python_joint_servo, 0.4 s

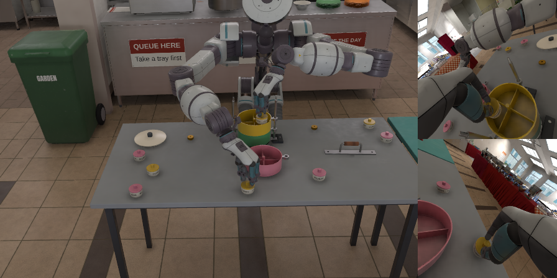R joints 123 28 -84 56 98 -55 -21, 1019 -126 56, 4 4 -100, 71 70 5, 9, tips 21 36 153, 23 78 155, 9 54 93. L joints 130 36 -80 119 68 -73 52, 683 -52 165, 5 -3 -100, -83 56 -5, 1, tips 21 -43 153, 24 -72 155, 8 -56 78. Torso joints 282. Camera 2251 -185 1001, -85 -6 -53, -4 100 -4
right.servo_j([2.153, 0.491, -1.462, 0.982, 1.718, -0.954, -0.362])
right.gripper.move(0.009)
right.move_thumb(0.021, 0.036, 0.153)
right.move_index(0.023, 0.078, 0.155)
right.move_middle(0.009, 0.054, 0.093)
left.servo_j([2.276, 0.629, -1.402, 2.071, 1.187, -1.278, 0.906])
left.gripper.move(0.001)
left.move_thumb(0.021, -0.043, 0.153)
left.move_index(0.024, -0.072, 0.155)
left.move_middle(0.008, -0.056, 0.078)
torso.move(0.282)

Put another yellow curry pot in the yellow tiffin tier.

right.servo_j([2.146, 0.489, -1.459, 0.977, 1.718, -0.953, -0.370])
right.gripper.move(0.004)
right.move_thumb(0.021, 0.039, 0.153)
right.move_index(0.024, 0.071, 0.155)
left.servo_j([2.228, 0.638, -1.442, 2.088, 1.116, -1.242, 0.928])
left.gripper.move(0.000)
left.move_thumb(0.023, -0.052, 0.150)
left.move_index(0.026, -0.063, 0.152)
